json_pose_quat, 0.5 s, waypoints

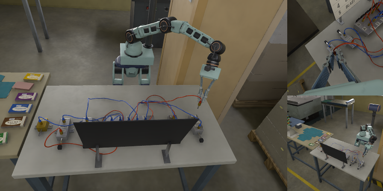R 697 322 1114, 48 -22 -85, -45 -89 -2, 11. Base. Camera 1406 -137 1809, -72 14 -68, 11 99 9
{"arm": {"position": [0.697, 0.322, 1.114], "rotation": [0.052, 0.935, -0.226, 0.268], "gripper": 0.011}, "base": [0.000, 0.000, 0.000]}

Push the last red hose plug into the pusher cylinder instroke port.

{"arm": {"position": [0.700, 0.323, 1.053], "rotation": [0.069, 0.932, -0.200, 0.295], "gripper": 0.000}}
